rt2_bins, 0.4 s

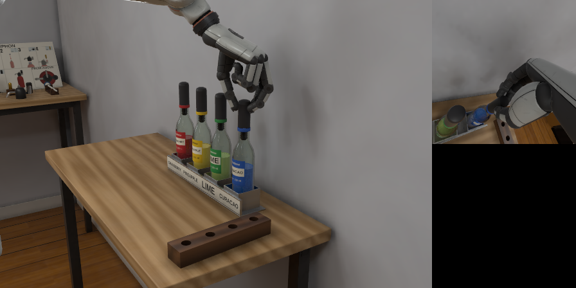R 735 -244 271, 2 0 -100, 74 -67 1, 19, tips 22 47 176, 34 88 178, 8 87 178, -14 61 79, -31 60 72. Base. Camera 91 -1099 507, 53 80 -30, 83 -55 -1

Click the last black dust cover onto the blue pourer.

0 128 128 121 128 128 128 248 130 136 124 127 125 127 128 125 127 128 128 128 128 128 128 128 128 128
